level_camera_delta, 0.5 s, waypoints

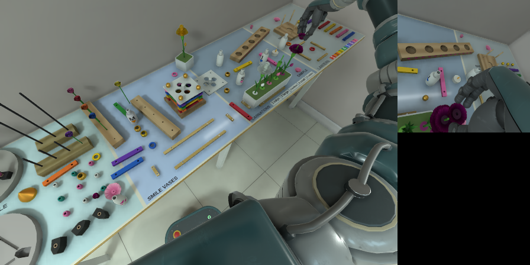R 409 363 653, -2 100 -1, -3 1 100, 29, tips 15 21 125, 24 64 126, 6 65 125, -10 42 59, -22 40 53. Base. Head -26 60. Camera 618, 0 87 49, 100 0 0

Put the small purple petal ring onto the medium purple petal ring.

R514505502500507499485t501508499i499495499m500498500r500500500l500500500 B500500500
